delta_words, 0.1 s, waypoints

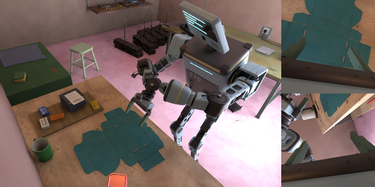R 101 739 953, 22 35 -91, -8 94 34, 110. L 4 741 710, -46 82 -35, -62 -1 79, 110. Base. Camera 1772, 3 63 78, 100 -5 0

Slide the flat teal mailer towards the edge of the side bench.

R right 0 L left 13 down 44 near 13 tipaway 0 B500500500
